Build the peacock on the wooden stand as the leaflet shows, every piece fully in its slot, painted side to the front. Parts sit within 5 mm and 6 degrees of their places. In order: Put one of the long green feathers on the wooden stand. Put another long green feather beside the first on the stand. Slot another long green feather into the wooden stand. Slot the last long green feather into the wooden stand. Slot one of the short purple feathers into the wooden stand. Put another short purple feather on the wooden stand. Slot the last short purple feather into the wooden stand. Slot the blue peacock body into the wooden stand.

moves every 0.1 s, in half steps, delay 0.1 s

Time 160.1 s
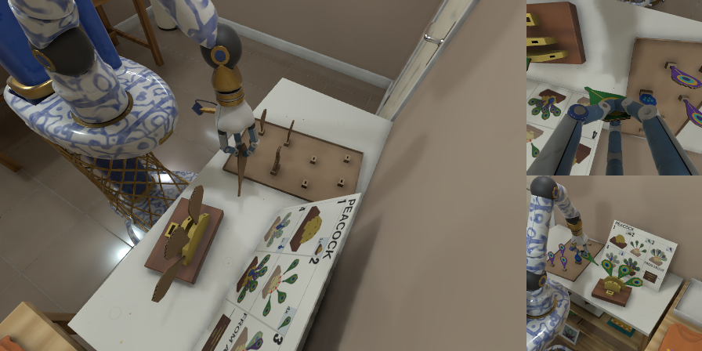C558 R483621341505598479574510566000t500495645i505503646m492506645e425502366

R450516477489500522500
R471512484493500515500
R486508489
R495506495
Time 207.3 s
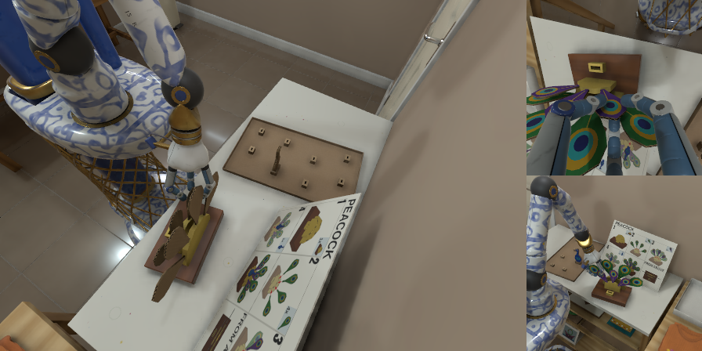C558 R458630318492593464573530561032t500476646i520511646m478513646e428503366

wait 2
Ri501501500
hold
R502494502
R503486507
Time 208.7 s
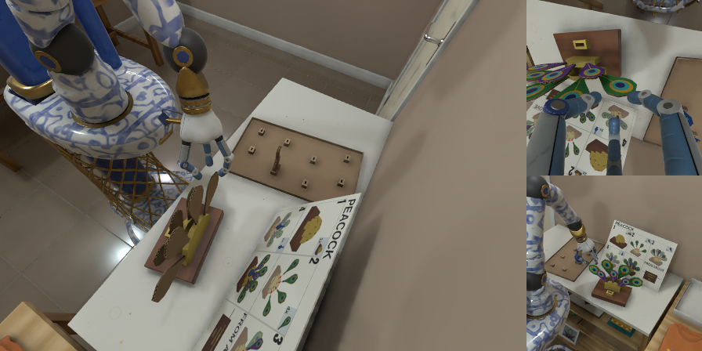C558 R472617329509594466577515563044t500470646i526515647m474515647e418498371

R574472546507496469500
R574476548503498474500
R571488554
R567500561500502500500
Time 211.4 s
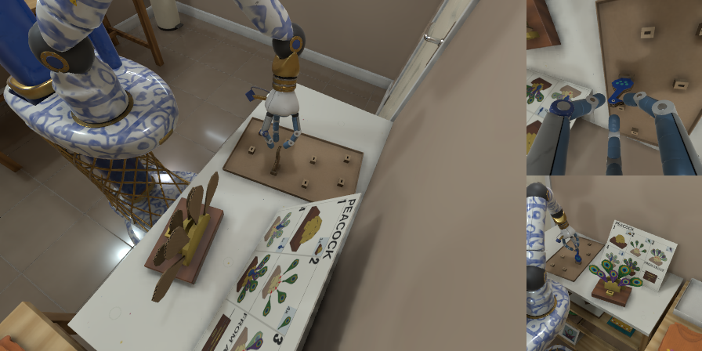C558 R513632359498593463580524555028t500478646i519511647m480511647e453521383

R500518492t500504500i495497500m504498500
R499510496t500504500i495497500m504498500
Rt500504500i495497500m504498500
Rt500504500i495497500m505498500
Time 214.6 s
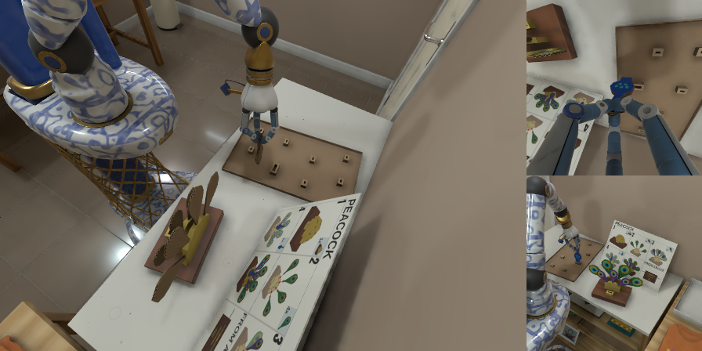C558 R496620353502596471580516557001t500492644i506500644m489506646e437507377

R403484465515498495500i465492471
R403488463515500497500
R404492460513500497500
R407492456511498496500
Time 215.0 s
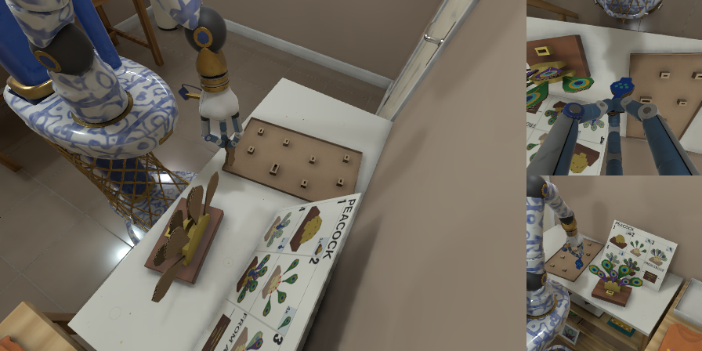C558 R475617346507598482580506559001t500492644i505500644m489506646e418498372

R412494451509498498500i465493472m536473460
R425498439500500502500
R437500428491500504500
R448504418484500507500
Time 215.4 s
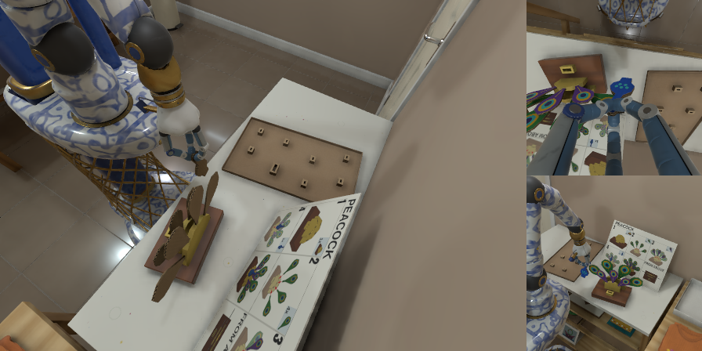C558 R457616334509598485580502560001t500492644i505501644m489506646e405495371

R457504411478502508500i465494473
R462506408478502508500
R464506411478500508500
R469506422480500506500
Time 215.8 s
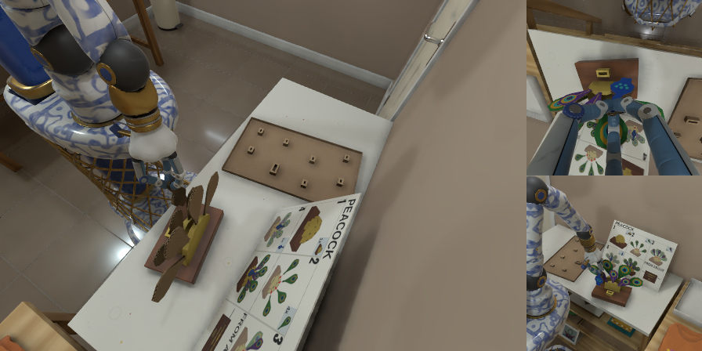C558 R446617312504595470579515559001t500492644i505501644m488506646e406496367

R478508440487500505500
R487508463491500504500t499525482i465495474m537473459
R494506480
Rt500526480i466483465m539479463
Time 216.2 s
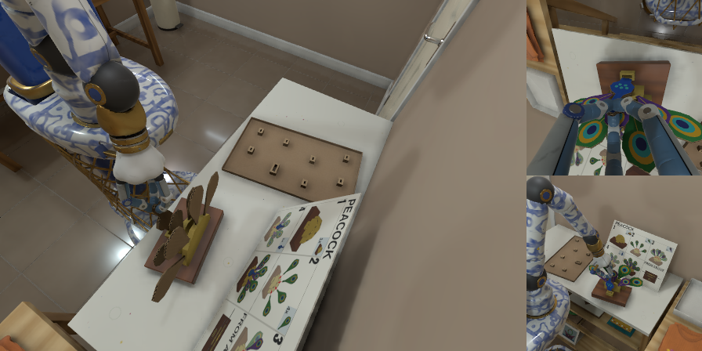C558 R443619304502593464579521558001t500492644i505501644m488505646e410497364

R501500496498502500500
R500500498
Rm537477463
hold
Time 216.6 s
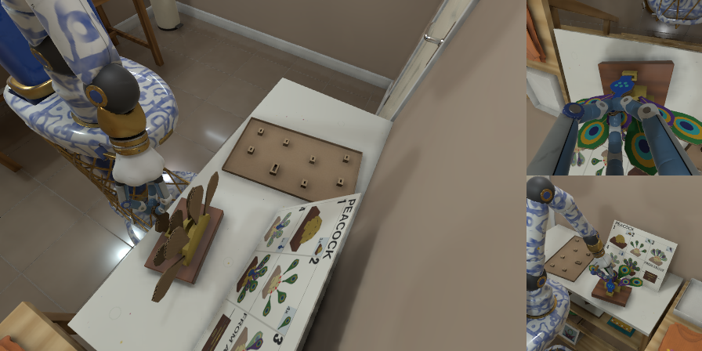C558 R443619303502593463579521557001t500492644i506499644m490507646e410497364

hold
hold
R502504500498502498500
R502508502499504496500
R502510502499504494500
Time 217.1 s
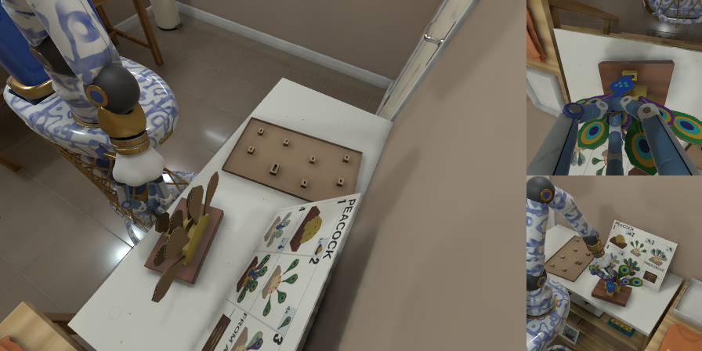C558 R443620303502593462580521556001t500492644i506499644m490507646e411497364

R500510502499506494500
hold
hold
R500500500
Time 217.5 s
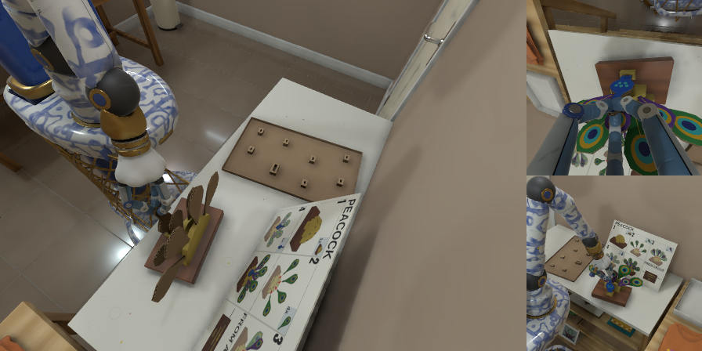C558 R443622304504592462583518553001t500492644i506499644m490507646e412497364

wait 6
R500500498
hold
hold
hold
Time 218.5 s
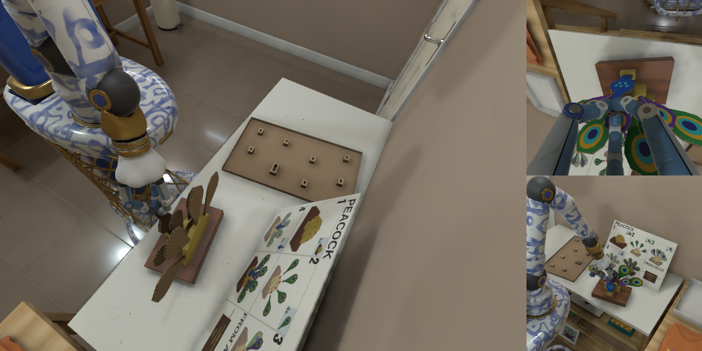C558 R443622303504592462582518554001t500492644i506499644m490507646e412497364

R498500500498500500500
R498500500498502500500
hold
R500500500500502500500
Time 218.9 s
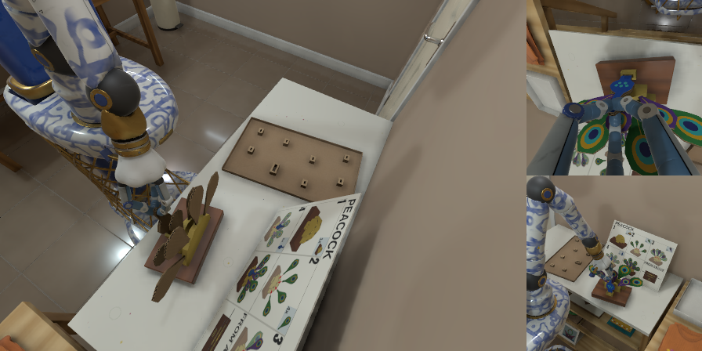C558 R443622303504592461583519553001t500492644i506499644m490507646e412498364

hold
hold
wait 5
R502504500
R502508502
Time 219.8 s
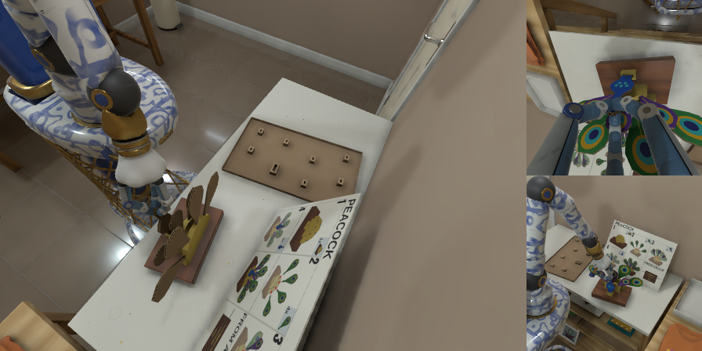C558 R443622303504592461583518552001t500492644i506499644m490507646e413498364

R500510500
R500510500
hold
R500504500
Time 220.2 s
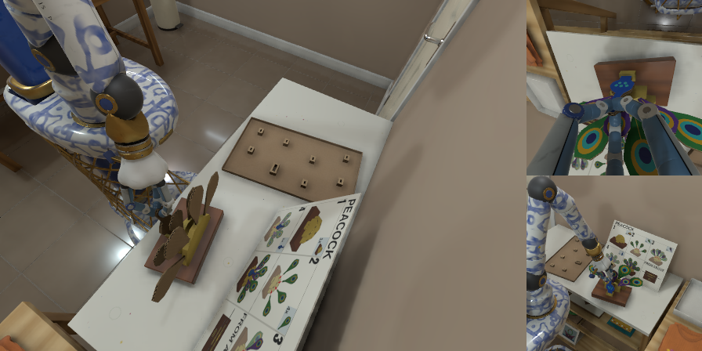C558 R443624303504592461583518552001t500492644i506499644m490507646e415498364

hold
hold
hold
R500504500
R500510500
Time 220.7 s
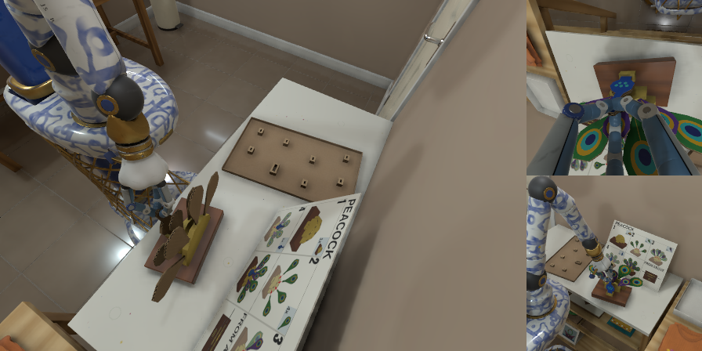C558 R443624303504592461583518552001t500492644i506499644m490507646e416499363

R500512500
R500512500
R500510500498500500500
R500508500
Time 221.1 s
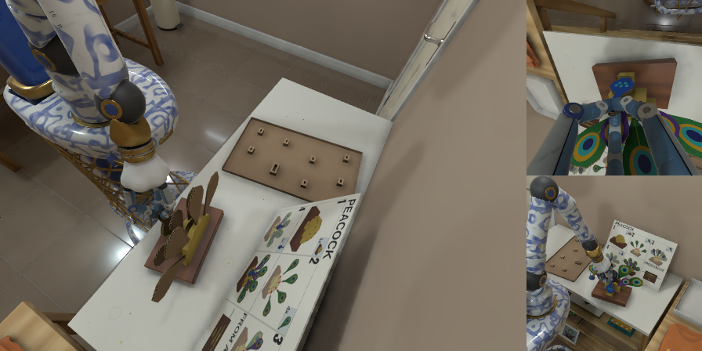C558 R443627303504592461583518552001t500492644i506499644m490507646e419500363

R500504500
hold
hold
Rt500514491i480491485m521486485
Rt500501500i499500500m501500500
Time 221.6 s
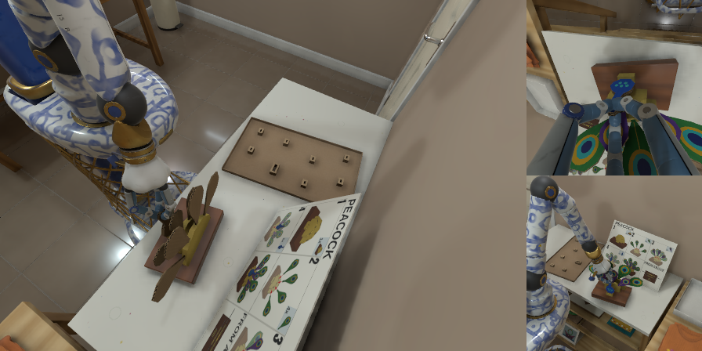C558 R443628303504592461583519552002t500491644i506499644m490507646e421500364

Rt500499500i500501500m499500500
Rt500499500i501501500m499501500
Rt500499499i501501499m500500499
Rt500498499i502501500m499501499
Ri503502500m498501499
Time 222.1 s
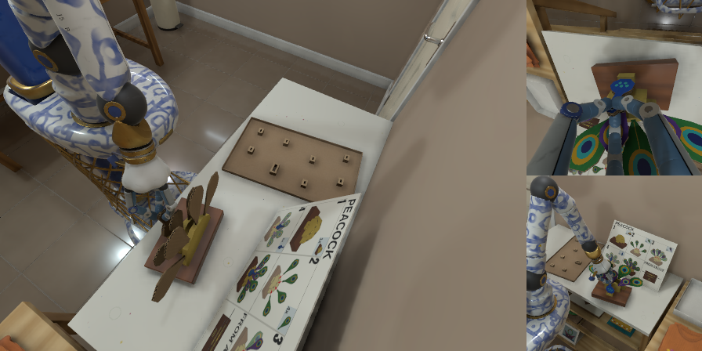C558 R443628303504592461583519552008t500488644i509500644m487509647e421500364

Ri503503500m498501499
Ri502502500
Rt500498501i505505501m499500500
Rt500497502i504505502
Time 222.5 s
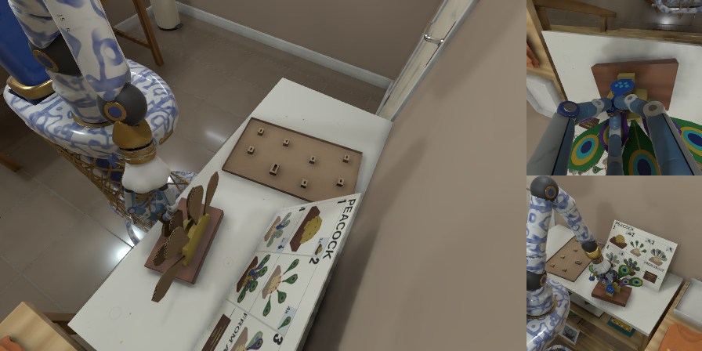C558 R443628303504592461583519552012t500487644i511502644m485510646e421500364

Rt500496502i504505502m499499501
R500496502
R499490504t500498501i501502501
R496484507
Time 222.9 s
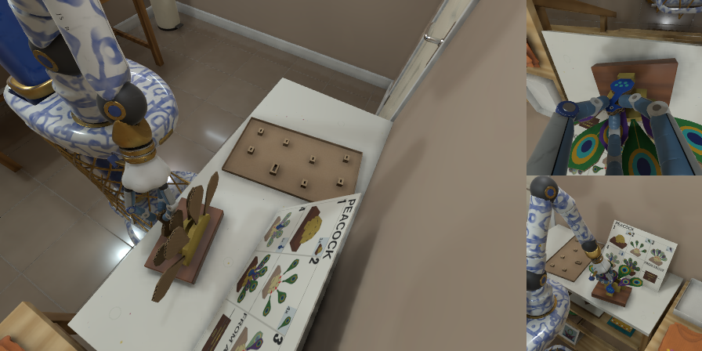C558 R443627304504592461583519552019t500483646i515508646m484509647e420500364

R496478511
R493472515t500499500
R488468516
R487470516
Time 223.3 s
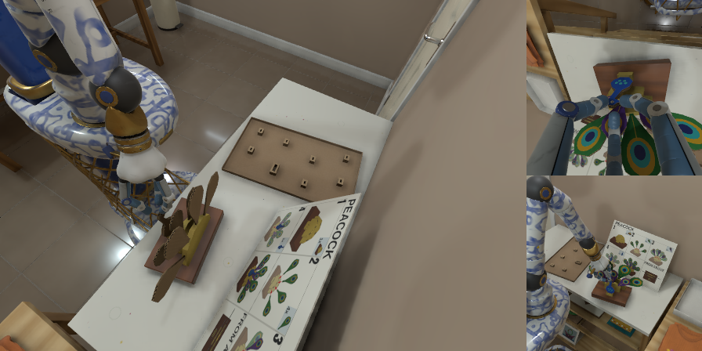C558 R442622306504592461583519552020t500482646i516509647m484509647e413497366

R489476514
R494484509502500500500
R497494504
hold
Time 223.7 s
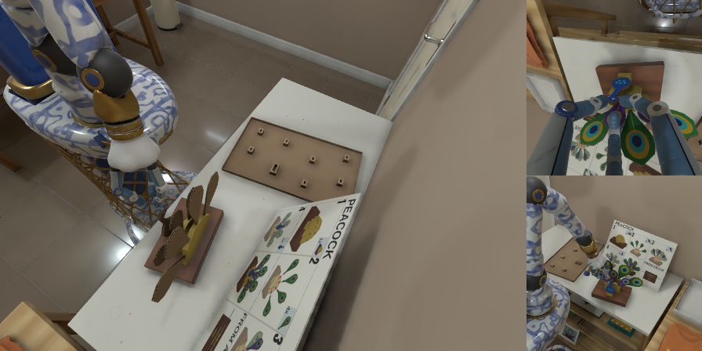C558 R440617309504592461583518552020t500481646i516509647m484509647e405495369

hold
hold
R495492493498500498500t500495500i505503500m495503500
R489482483496500497500t500489500i510506500m490506500
R479470471495500495500t500484500i514509500m486508500
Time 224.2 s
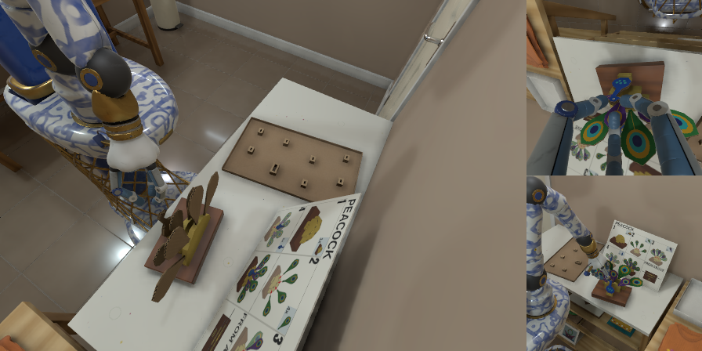C558 R440617308505592461583518552022t500480646i516509647m483510647e403495369

R474460458491500492500i512507500
R469452451489498492500i507504500m493504500
R468450448489498492500
R468448448489498492500
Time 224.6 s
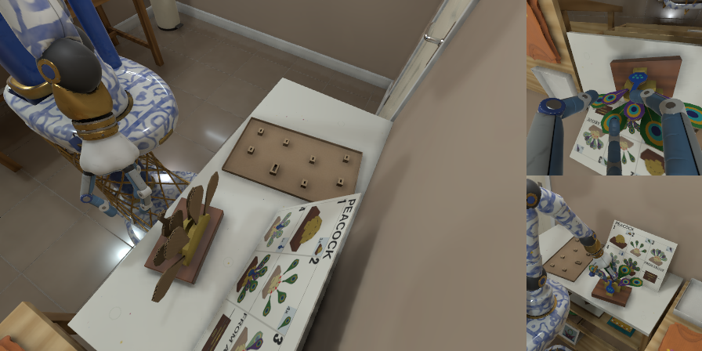C558 R435609300510589456584516552053t500465646i530517647m470517647e395494371

R468448448489498492500
R468452448491500492500
R471454453491500494500
R479466465493500496500
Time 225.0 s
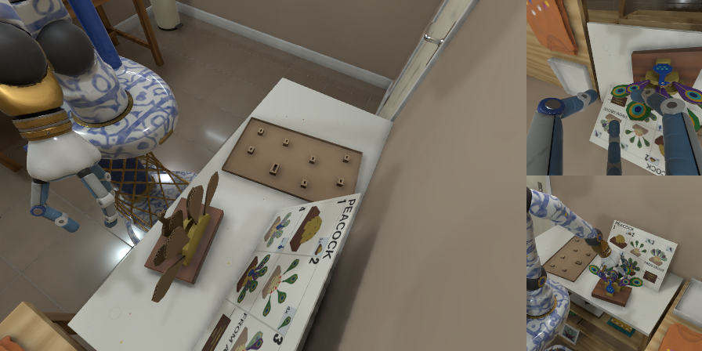C558 R427597287517585450584514552055t500464646i531518647m469518647e384494375

R485478476495500497500
hold
R499498496
hold
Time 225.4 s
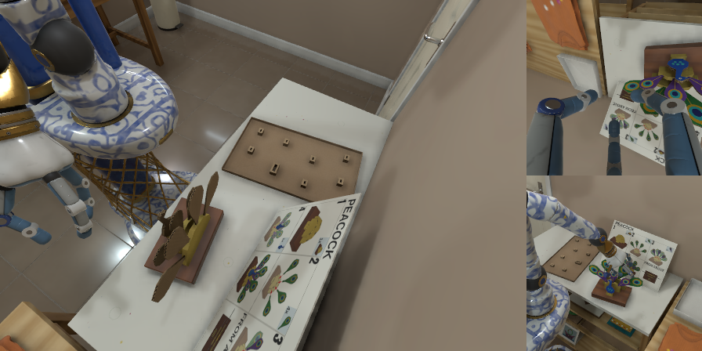C558 R425593283519583447584514552055t500464646i531518647m469518647e382494375

hold
hold
hold
hold
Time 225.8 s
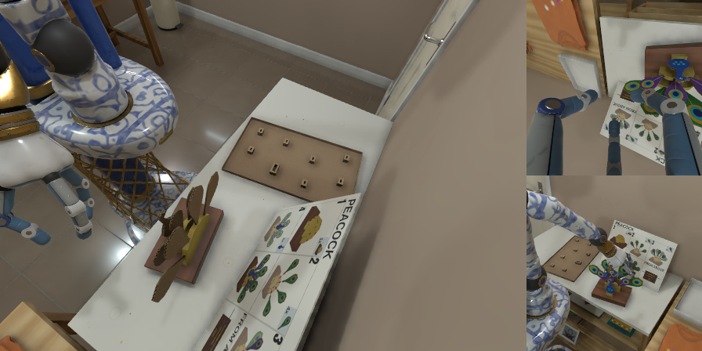C558 R425593283519583447584514552055t500464646i531518647m469518647e382494375

hold
hold
hold
hold
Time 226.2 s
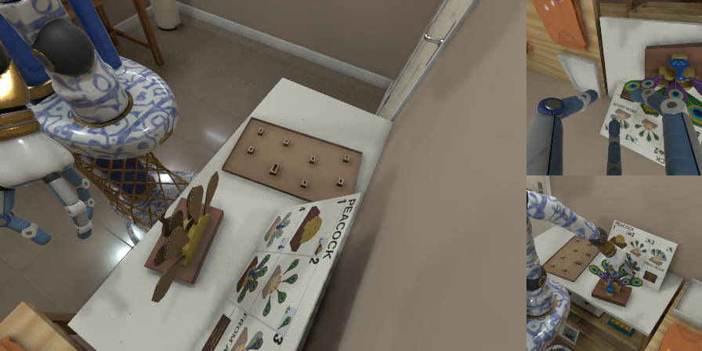C558 R425593283519583447584514552055t500464646i531518647m469518647e382494375

done
